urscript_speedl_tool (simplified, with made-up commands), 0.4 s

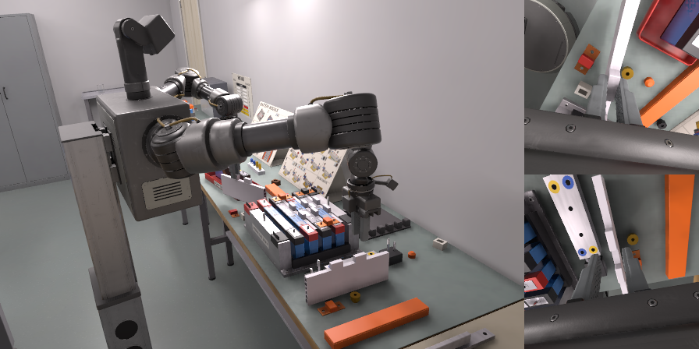R 222 561 973, 0 100 0, 36 0 -93, 28. L -153 590 1555, 0 100 0, 72 0 69, 13. Base. Camera 726, -3 36 93, 100 8 0

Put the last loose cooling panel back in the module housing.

right: speedl(in_tool([0.000, 0.000, 0.000, 0.00, 0.00, 0.00]), a=5)
right: rq_move(190)
left: speedl(in_tool([-0.058, -0.023, -0.226, -0.01, -0.01, 0.08]), a=5)
left: rq_move(255)
set_base([0.000, 0.000, 0.000])
